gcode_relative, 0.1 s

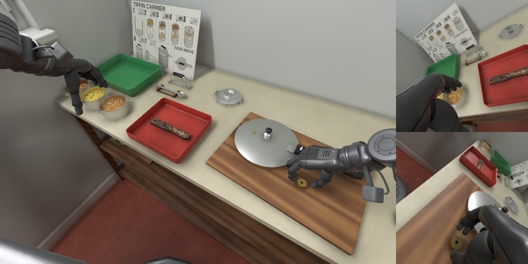R 440 -402 844, 0 0 -100, 35 94 0, 37, tips 15 20 124, 24 73 126, 6 72 126, -10 40 66, -21 39 59. L 467 192 1051, 0 0 -100, -100 0 0, 96, tips 15 12 123, 21 -106 124, 4 -106 125, -13 -107 122, -28 -104 102. Base. Camera 118 -206 1368, 64 20 -75, 23 -97 -7

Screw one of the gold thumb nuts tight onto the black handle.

T1 G91 G1 X0.0 Y0.0 Z-4.2 A0.0 B0.0 C0.0 S22.2
T1 M100 (index) 0.0 -1.3 0.0
T1 M100 (middle) 0.0 -2.1 0.1
